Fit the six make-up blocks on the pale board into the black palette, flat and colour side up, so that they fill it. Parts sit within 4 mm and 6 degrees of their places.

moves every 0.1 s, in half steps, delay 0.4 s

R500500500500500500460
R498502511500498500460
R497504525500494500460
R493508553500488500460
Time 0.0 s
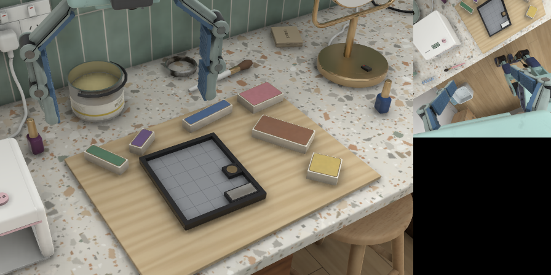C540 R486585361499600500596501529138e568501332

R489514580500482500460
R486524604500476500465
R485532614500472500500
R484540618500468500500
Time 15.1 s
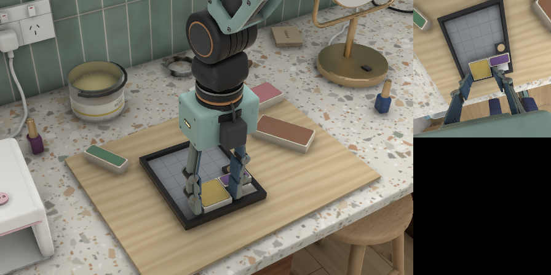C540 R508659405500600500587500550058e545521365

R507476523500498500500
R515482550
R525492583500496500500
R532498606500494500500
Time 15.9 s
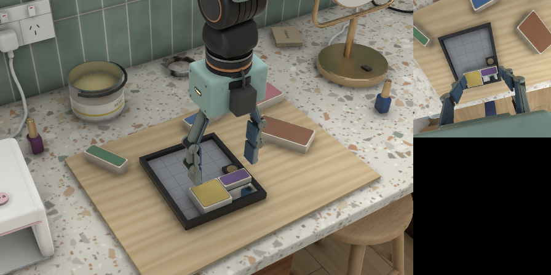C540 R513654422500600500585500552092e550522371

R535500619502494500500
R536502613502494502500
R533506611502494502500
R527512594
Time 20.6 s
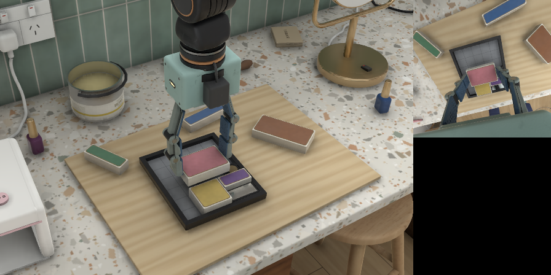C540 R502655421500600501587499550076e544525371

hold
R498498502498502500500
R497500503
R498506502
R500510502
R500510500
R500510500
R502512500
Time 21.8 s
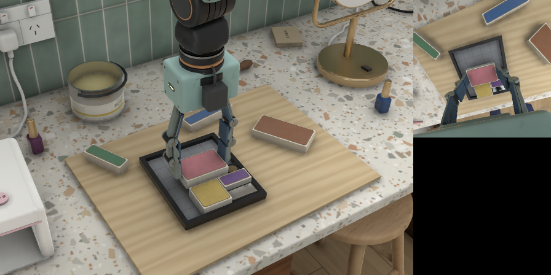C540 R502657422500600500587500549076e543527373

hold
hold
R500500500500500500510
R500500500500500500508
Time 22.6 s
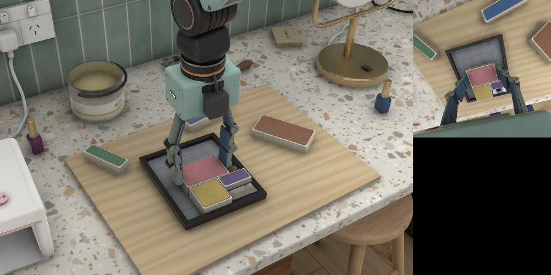C540 R503659422500600501587500549084e543528373

R500478502500500500534
R501476514500498500500
R501480533500496500500
R503490561498492500500
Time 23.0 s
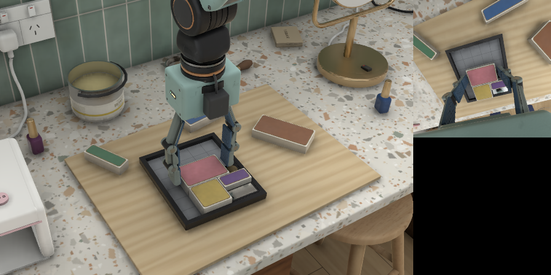C540 R503658422500600500587500549084e543527373

R507498585498488500500
R507502597500488500500
R506502599502488500500
R506506599502488500500
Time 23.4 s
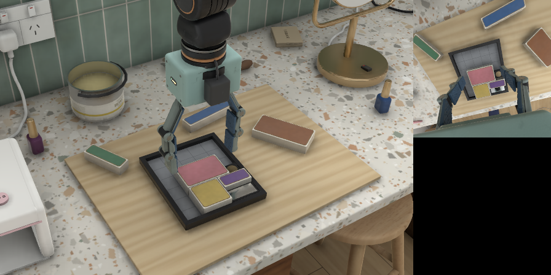C540 R503654429500600500585500553117e545528376

R507514593500488502500
R504520571500490502500
R503520549502494502500
R500514527
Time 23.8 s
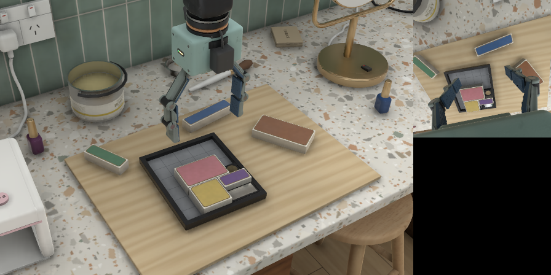C540 R504655451500600500580500560118e546540387

R501508512
hold
hold
hold
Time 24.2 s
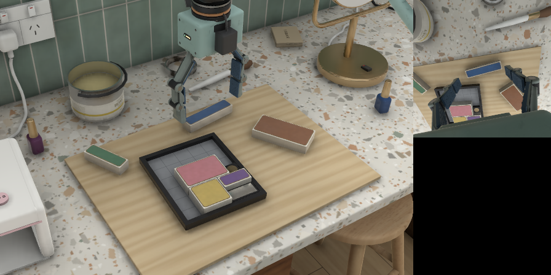C540 R505658462500600500577500564118e546550395

hold
hold
R498508498500498498500
R498516498
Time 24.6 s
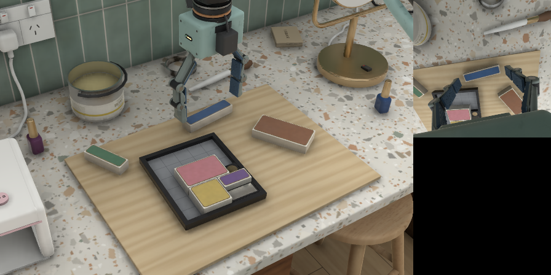C540 R505659463499600500577500564118e546550395

R498516498500498500500
R498510500500498500479
R500508500500500500500
R500506500
hold
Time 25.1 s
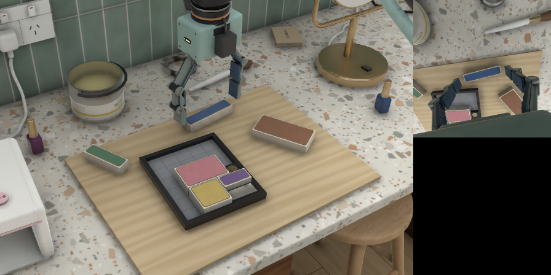C540 R505661462500600500576500565118e546552395

hold
hold
R500482500500500500494
R500462500
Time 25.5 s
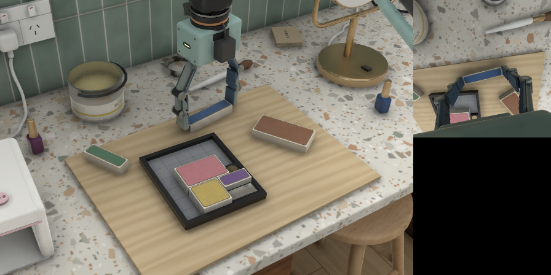C540 R505662462500600500576500565102e545553395

R500456498500502500500
R498462492500506500500
R495476477500522500500
R491486459500538500500
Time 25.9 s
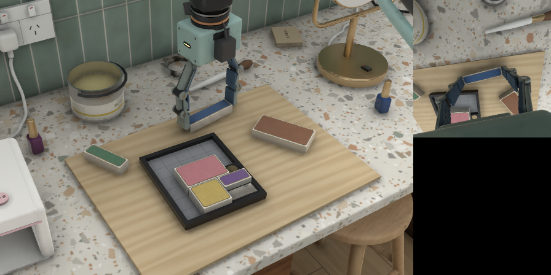C540 R505658462500600500576500565102e546550394

R490496445500552498500
R486498436500562498500
R485500432500564500500e472464449
R487500431500564500500
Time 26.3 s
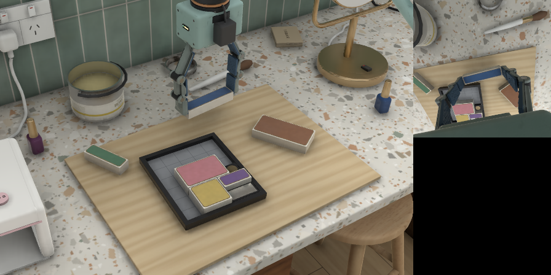C540 R504653459500600501583500556102e545544390

R487500431500566500500
R485500432500566498500
R484500430500566498500
R485500432500566500500
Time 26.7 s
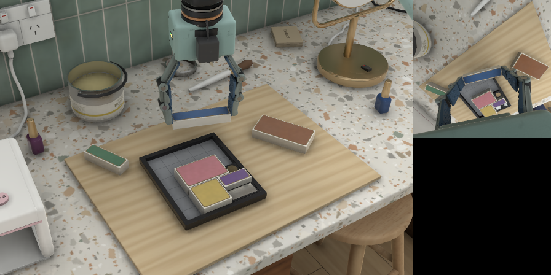C540 R501653444500600501599500512102e540536379

R487498431500566500500
R487500431498564500500
R486500436498560500500
R487500441500556498500
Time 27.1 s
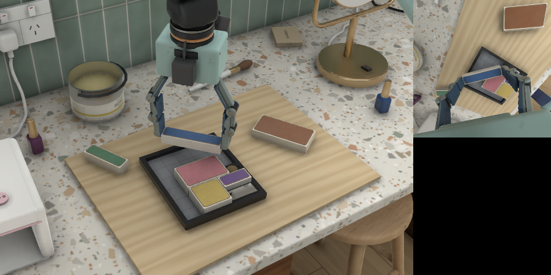C540 R498653429500600501593500463102e535530368

R490502457500542498500
R493506471500528500500
R499512486500514500500
R499512496
